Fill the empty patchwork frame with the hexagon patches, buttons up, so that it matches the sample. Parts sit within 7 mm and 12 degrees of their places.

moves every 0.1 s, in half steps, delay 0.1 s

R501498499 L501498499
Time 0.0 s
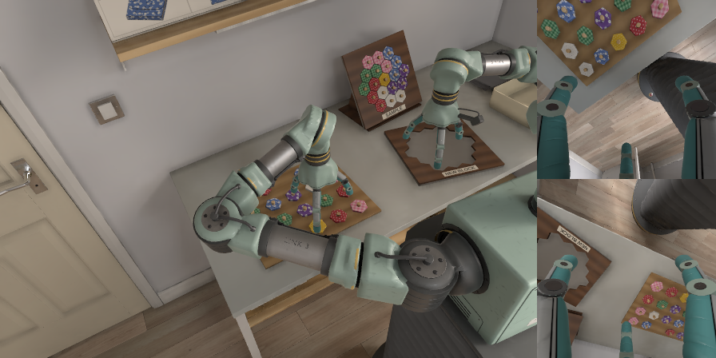C544 R590684454500600500406500466143t500418647i571541647m429541647e659637459 L506681408500600500594500534142t500582647i571459647m429459647e457639362

B501502504
B505506514
B509513529
R496498499 L496500499 B514520543
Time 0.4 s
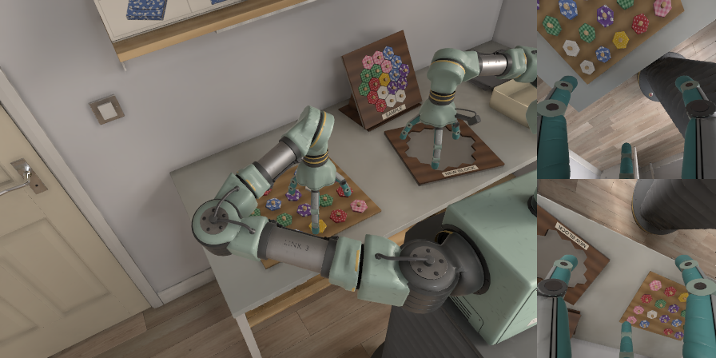C544 R587683454500600500407500464143t500418647i571541647m429541647e656638460 L503681406500600500593500536142t500582647i571459647m429459647e455639360

B517526556
B521530566
B522534573
B524536577
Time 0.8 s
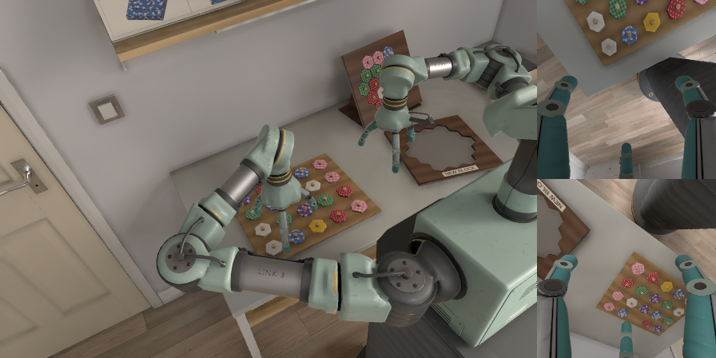C544 R554684454500600500414500449143t500418647i571541647m429541647e626638470 L480681393500600500586500551142t500582647i571459647m429459647e443639341

B523537578
B523535577
B521533572
B519529564
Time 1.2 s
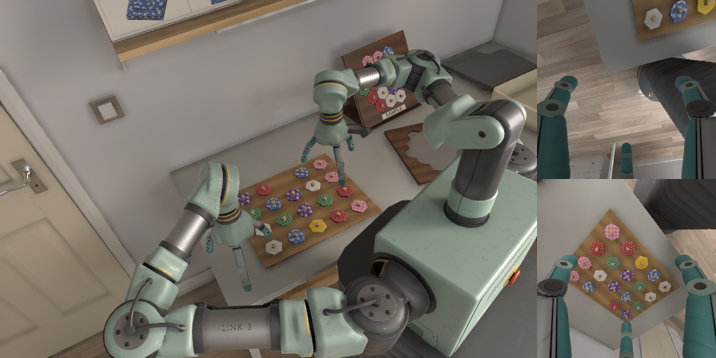C544 R514684445500600500427500432143t500418647i571541647m429541647e581637477 L454681370500600500573500569142t500582647i571459647m429459647e429639311

B516524553
B513518540
B509512526
B504505512
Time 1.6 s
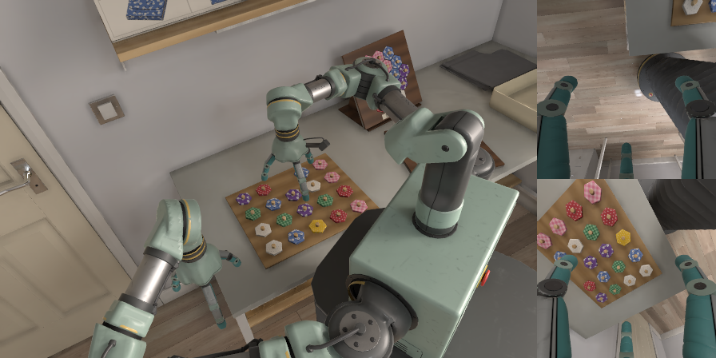C544 R489683434501600500437500422143t500418647i571541647m429541647e548637475 L441681351500600500562499578142t500582647i571459647m429459647e424639288

hold
hold
hold
hold
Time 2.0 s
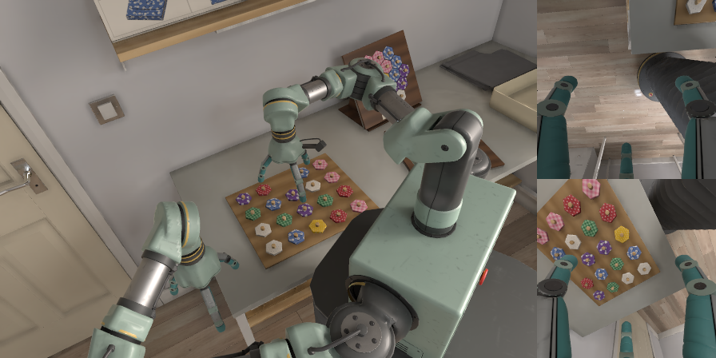C544 R488683434500600500438500421143t500418647i571541647m429541647e543637475 L441681351500600500562500579142t500582647i571459647m429459647e423639285

hold
hold
hold
hold
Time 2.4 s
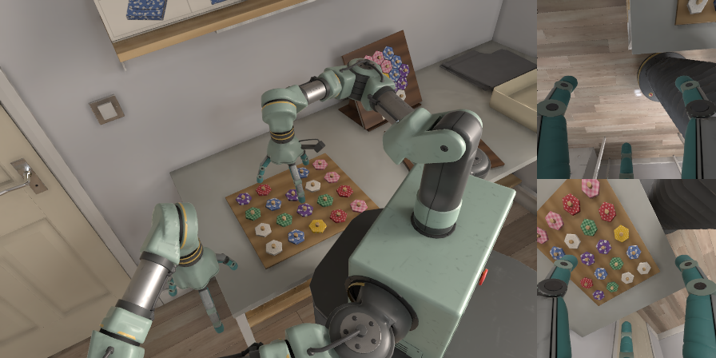C544 R487684434500600500438500421143t500418647i571541647m429541647e543637475 L440681350500600500562500579142t500582647i571459647m429459647e424639284

hold
hold
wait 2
R503502500 L503502500
R503512500e499516499 L503512500e500516503
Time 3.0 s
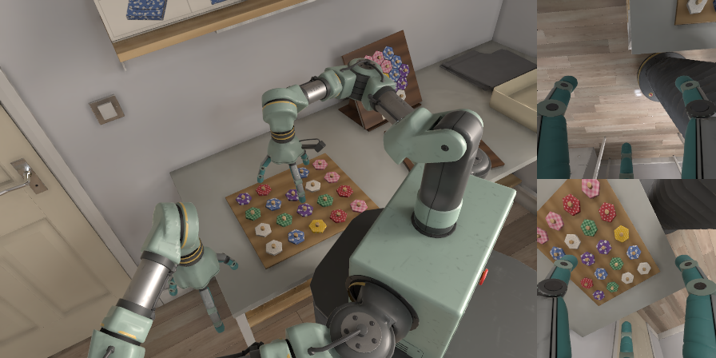C544 R487684434500600500438500421143t500418647i571541647m429541647e543637475 L440681350500600500562500579142t500582647i571459647m429459647e424639284

R503530500e499534499 L503530500e499532504
R503550500e497552500 L503548500e500552503
R501562499e497562500 L503560500e499562501
R501564499e497564500 L503564500e499564501
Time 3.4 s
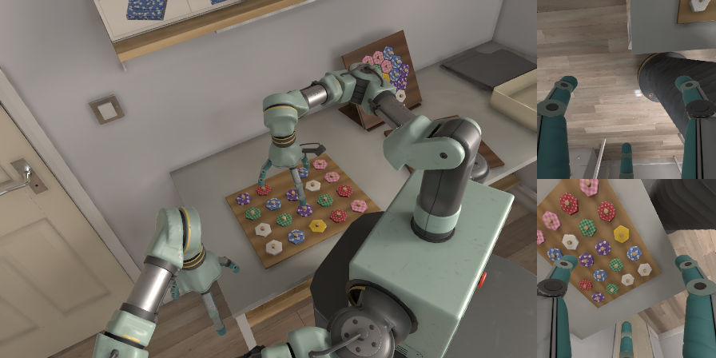C544 R487688434500600500438500421143t500418647i571541647m429541647e543642475 L440686350500600500562500579142t500582647i571459647m429459647e424644284

R504558499e497560500 L501558499e500560500
R504550499e499554499 L501550499e499554501
R504548499e499552499 L503548500e500552503
R503550500e499554499 L503548500e499554504
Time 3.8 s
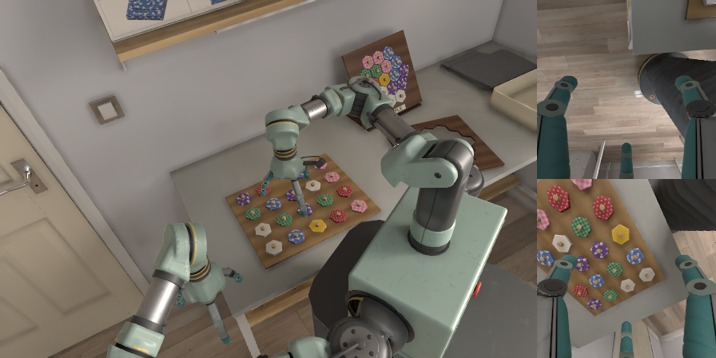C544 R487699434500600500438500421143t500418647i571541647m429541647e543652475 L440696350500600500562500579142t500582647i571459647m429459647e424654284

R503544500e499550499 L503544500e499550504
R501530501e499538499 L503530500e499540504
hold
hold
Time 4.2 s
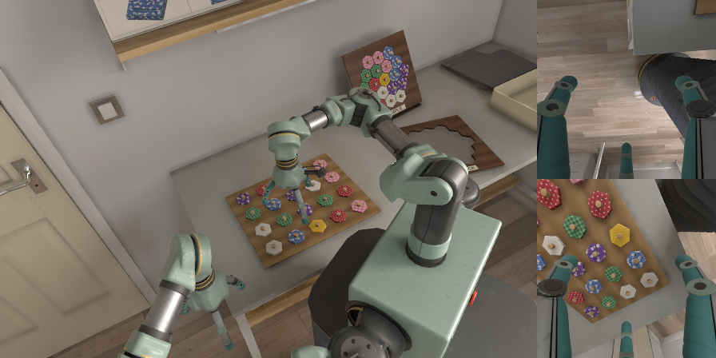C544 R487707434500600500438500421143t500418647i571541647m429541647e543660475 L440704350500600500562500579142t500582647i571459647m429459647e424662284

hold
hold
hold
hold
hold
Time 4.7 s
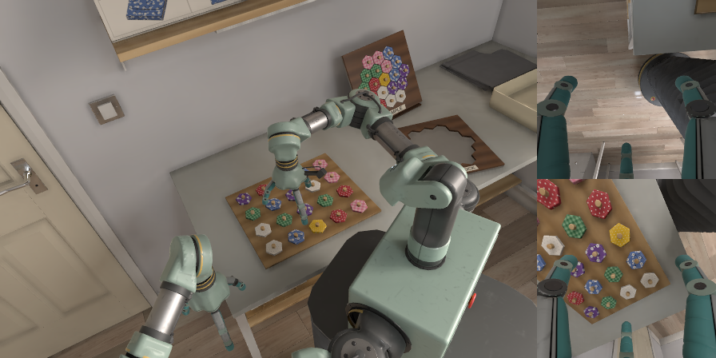C544 R487707434500600500438500421143t500418647i571541647m429541647e543661475 L440705350500600500562500579142t500582647i571459647m429459647e423663285

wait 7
R521504507500492500500t500503500i497498500m503498500
R540508517500482500500t500512500i490494500m510494500
R571518531500468500500i490494500m510494500
R594522542500456500500t500510499i491495499m509495499
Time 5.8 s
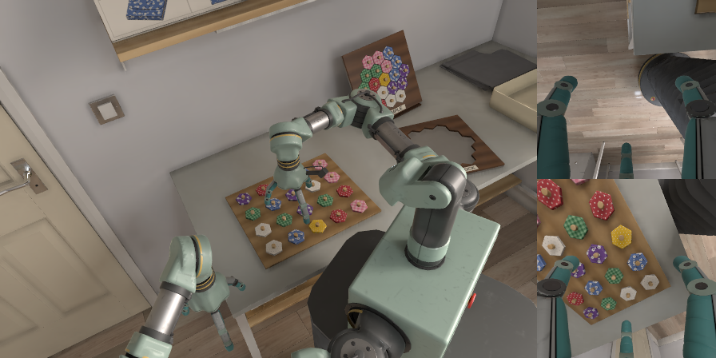C544 R490708435500600500441500419138t500423647i566538647m434538647e545661476 L440705350500600500562500579142t500582647i571459647m429459647e423663285

R616530547500448500500t500506500i491495500m509495500
R629532551500440500500t500505500i490495500m510494500
R639536550500438500500t500505500i490494500m510494500
R640536546500436500500t500507500i490494500m510494500
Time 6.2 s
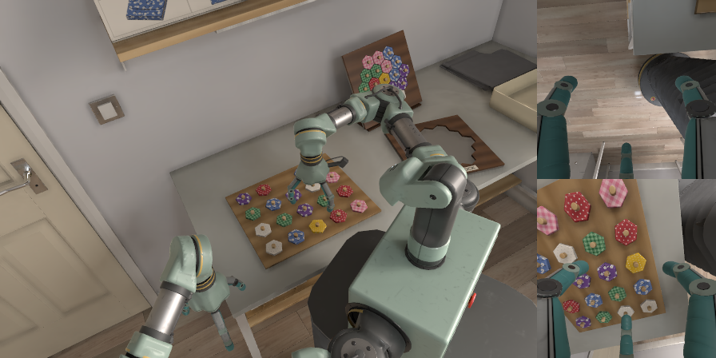C544 R507713443500600500466500406111t500434647i554531647m446531647e564663481 L441705350500600500562500579142t500582647i571459647m429459647e423663285

R635534537500440500500t500508500i490494500m510494500
R623534529500444500500t500508500i490494499m510494499
R598534520501454499500t500508500i490494495m510494495
R574534514501464499500t500509500i490494491m510494491
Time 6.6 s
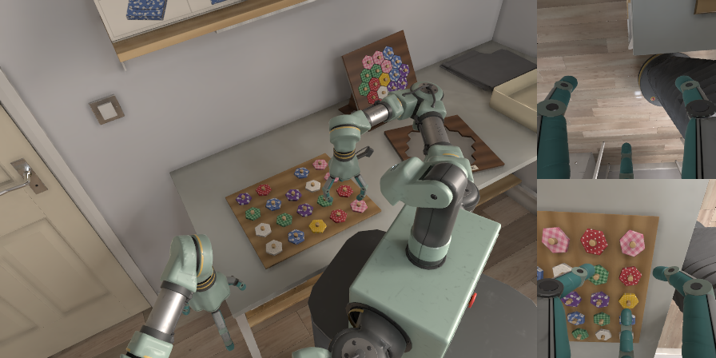C544 R529719450499600500501500400086t500443647i542524647m458524647e592666482 L441705350500600500562500579142t500582647i571459647m429459647e423663285

R545530508501474499500t500509500i488493488m512494488
R525524503500484500500t500511496i490494491m510494491
R511514500500492500500t500512491i491495495m509495495
Rt500512488i492495498m508495498
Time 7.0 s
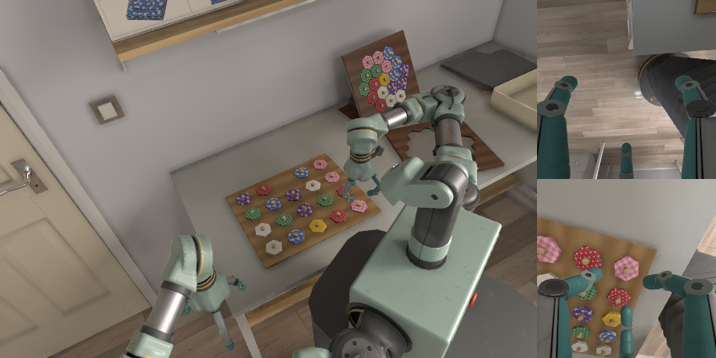C544 R539724452500600500519500402056t500455646i527516635m473516635e604669479 L441705350500600500562500579142t500582647i571459647m429459647e423663285

Rt500512490i494497499
Rt500509494i495497499m505497499
Rt500507498
Rt500505499i498499500m502499500
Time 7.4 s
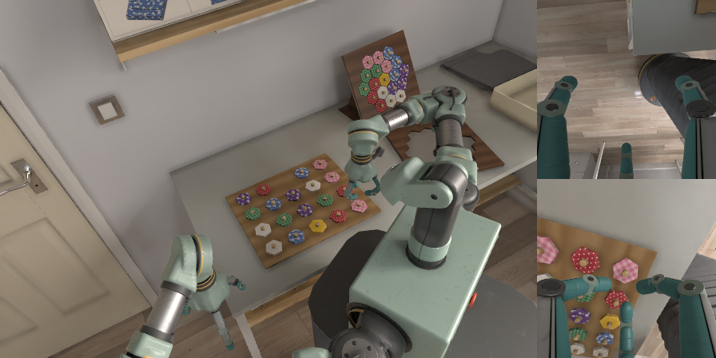C544 R540725452500600500520500402034t500471633i519511633m481511633e605669479 L441705350500600500562500579142t500582647i571459647m429459647e423663285

Rt500505500
Rt500506500
R501496499t500504499i497499498m503499498
Rt500503500i499500500m501500500
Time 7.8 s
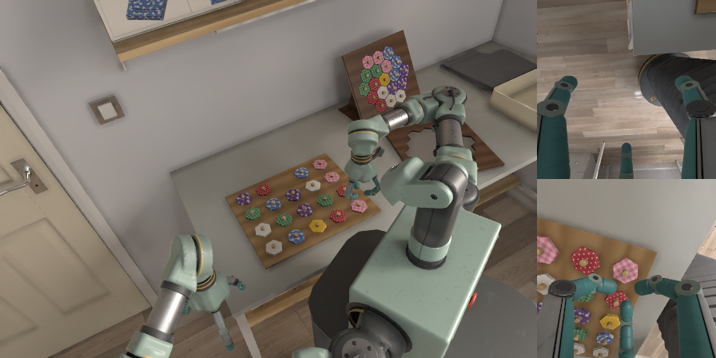C544 R540725452500600500520500402026t500478633i518510633m482510633e604669479 L441705350500600500562500579142t500582647i571459647m429459647e423663285

Rt500502499i496498498m504498498
R501496499t500499501i501500501m499500501
Rt500500501
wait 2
R501506499
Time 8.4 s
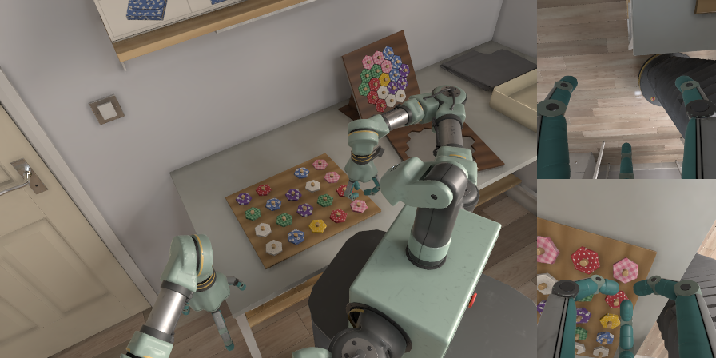C544 R540725452500600500520500402023t500480633i517510632m483510632e605669479 L441705350500600500562500579142t500582647i571459647m429459647e423663285

R500518500500502500500
R500534500500504500500
R500546500500506500500
R500550500
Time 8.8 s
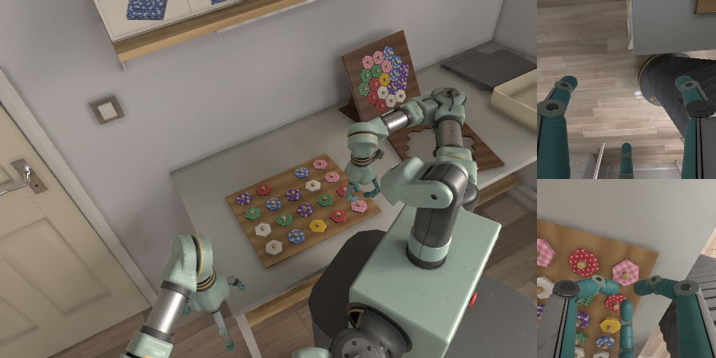C544 R539729452500600500519500402023t500480633i517510632m483510632e604670479 L441705350500600500562500579142t500582647i571459647m429459647e423663285

R501550499
R501544499
R501536499
R501524499
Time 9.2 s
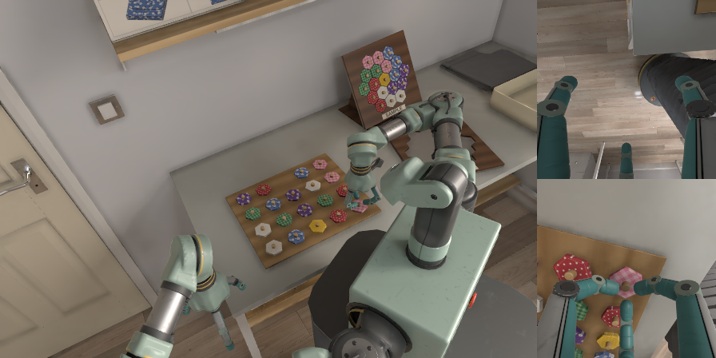C544 R539737452500600500517500401023t500480633i517510632m483510632e604674479 L441705350500600500562500579142t500582647i571459647m429459647e423663285

R501516499
hold
hold
hold
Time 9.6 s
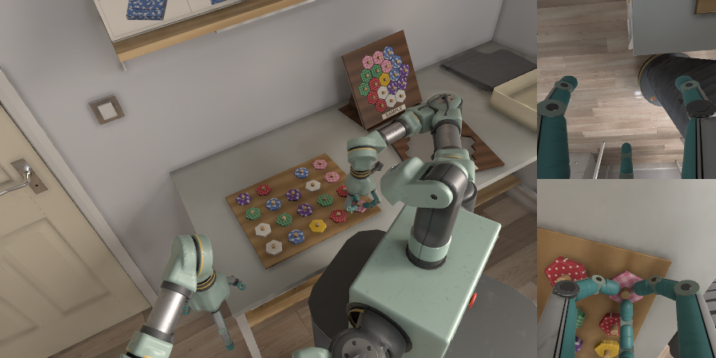C544 R539740452500600500517500402023t500480633i517510632m483510632e604675479 L441705350500600500562500579142t500582647i571459647m429459647e423663285

hold
R501500499t500500499
hold
R501502499
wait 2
Rt500504500i497498500m503498500
Ri496498500m504498500
Rt500504501
Rt500503501i496498501m504498501
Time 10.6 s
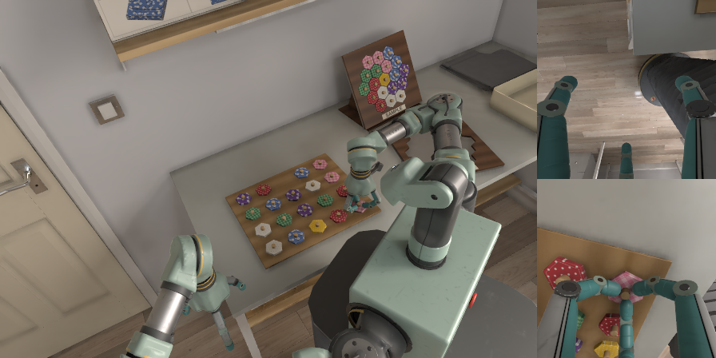C544 R539741452500600500517500402018t500483632i515508632m485508632e604676479 L441705350500600500562500579142t500582647i571459647m429459647e423663285

Rt500503501i496498501m504498501
Rt500499500m504498500
R501500499i496498500m504498500
Rt500502499i498499498m502499498
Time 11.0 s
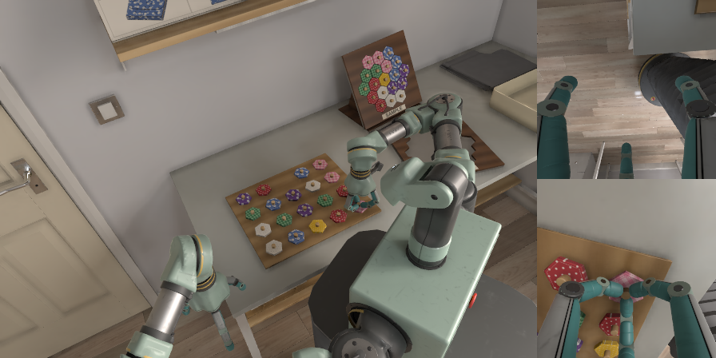C544 R539741452500600500517500401011t500485633i511506633m489506633e604676479 L441705350500600500562500579142t500582647i571459647m429459647e423663285

Rt500506497i494497495m506497495
Rt500509495i491495492m510495492
R501496499i490494493
R501482499m510494493
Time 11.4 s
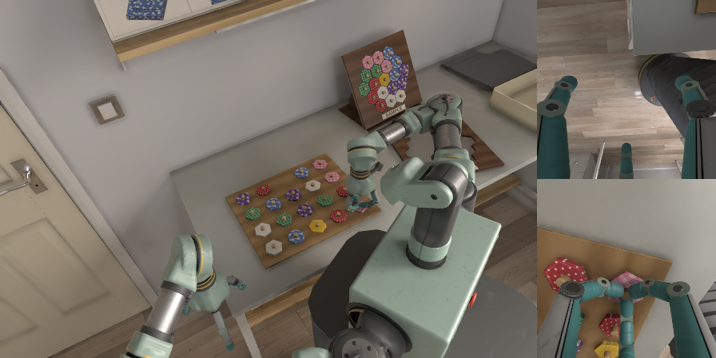C544 R539741453500600500517500401008t500487632i510506631m490506632e604676479 L441705350500600500562500579142t500582647i571459647m429459647e423663285

R503466500
R514448514
R530442532i490495493
R553446560
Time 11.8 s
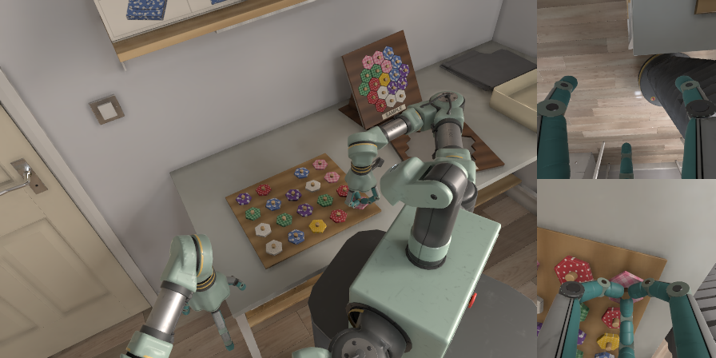C544 R540735454500600500517500401008t500487632i510506632m490506632e605674479 L441705350500600500562500579142t500582647i571459647m429459647e423663285

R573458583
R588476601
R598488614
R601496619
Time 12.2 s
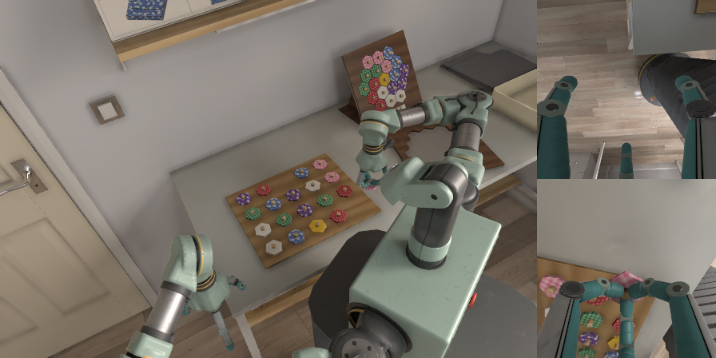C544 R552729468500600500517500401008t500487632i510506632m490506632e620671473 L441705350500600500562500579142t500582647i571459647m429459647e423663285

R603498621
R604498619e555506461
R604498619e539508469
R604496619e528506480
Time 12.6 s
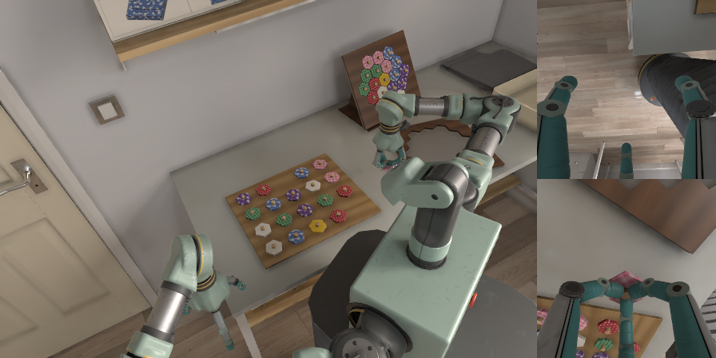C544 R569729489500600499517499401008t500487632i510506632m490506632e634672464 L441705350500600500562500579142t500582647i571459647m429459647e423663285

R604496619e514502489
R604496619e501498499
R603498618e490498507
R600502615501498499500e480498517
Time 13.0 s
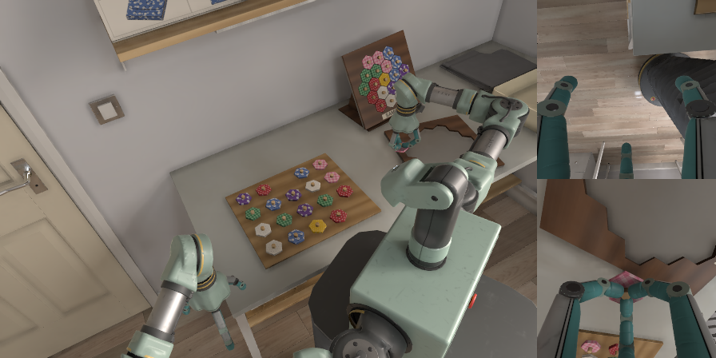C544 R587729509499600499517499401008t500487632i510506632m490506632e638672461 L441705351500600500562500579142t500582647i571459647m429459647e423664285

R593508608e469500526
R581518594
R564524577
R546524553i490496493m510495493
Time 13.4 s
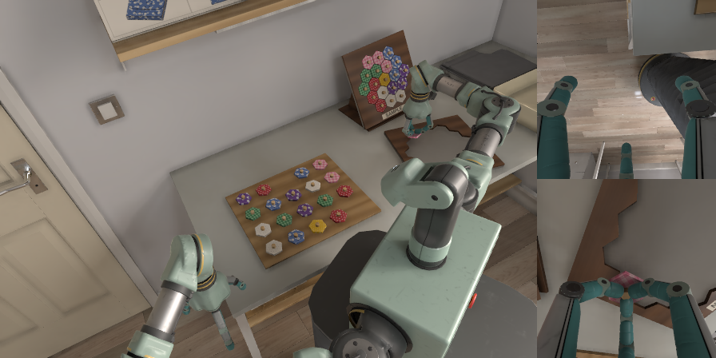C544 R602731527499600499518499402008t500487632i510506632m490506632e634672464 L441705351500600500562500579142t500582647i571459647m429459647e423664285

R529518534
R513510515
hold
R501498499
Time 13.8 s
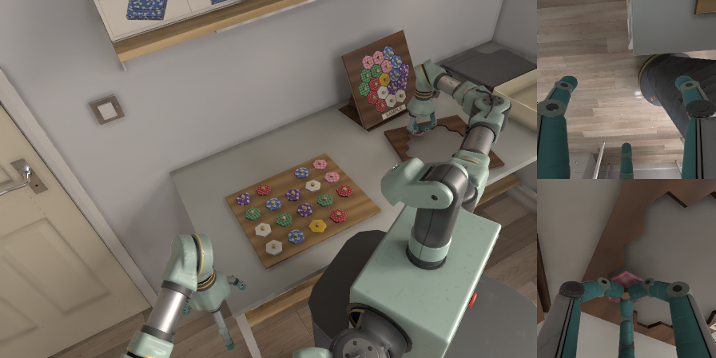C544 R607735534500600499518499402008t500487632i510506632m490506632e630673467 L441705351500600500562500579142t500582647i571459647m429459647e424664285

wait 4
R499496496
hold
hold
hold
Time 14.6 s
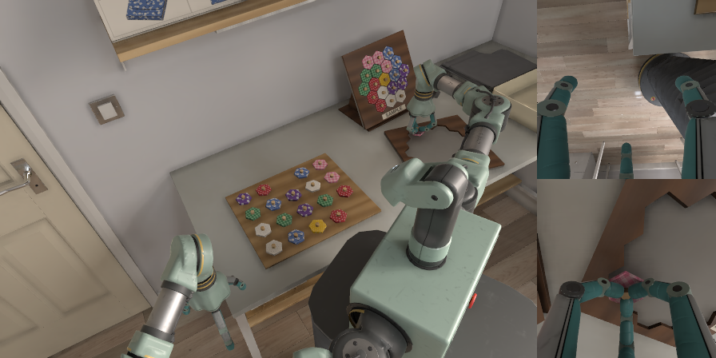C544 R607735534500600500518500402008t500487632i510506632m490506632e630673467 L441705351500600500562500579142t500582647i571459647m429459647e423664285

R500504497500504500500
R499512496500506500500
R499518496500506500500
R500518497m511496493
R500516497
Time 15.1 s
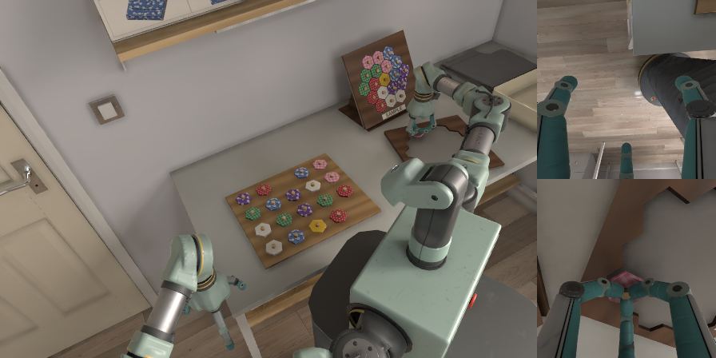C544 R607737533500600499515499401008t500487632i510506632m490506632e630673467 L441705351500600500562500579142t500582647i571459647m429459647e423664285

R500514497
R499510499
R496508501
R496504504
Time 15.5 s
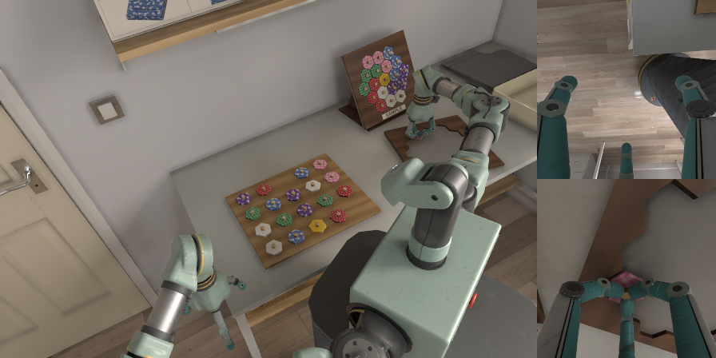C544 R607740533500600499515499401008t500488632i510506632m490506632e630673467 L441705351500600500562500579142t500582647i571459647m429459647e423664285

hold
R497498500
R497498500
hold
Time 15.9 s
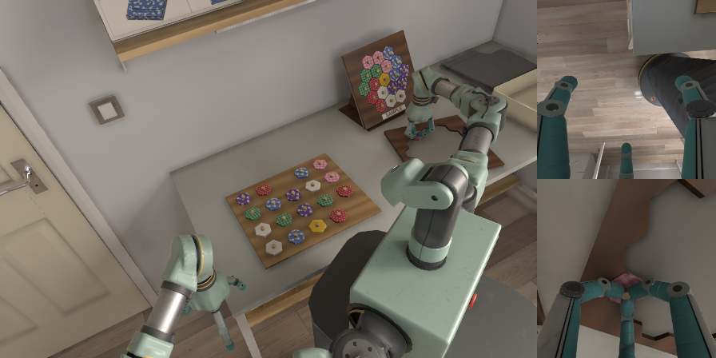C544 R606741534500600499515499401008t500488632i510506632m491507632e629674468 L441705350500600500562500579142t500582647i571459647m429459647e423664285

hold
Ri489497493m510496493
hold
Rt500503498i494498497m505498497
Rt500499500i500499500m501500500
Rt500498500i501500500m499501500
Rt500497500i503501500m498501500
Rt500496500i503502500m496502500
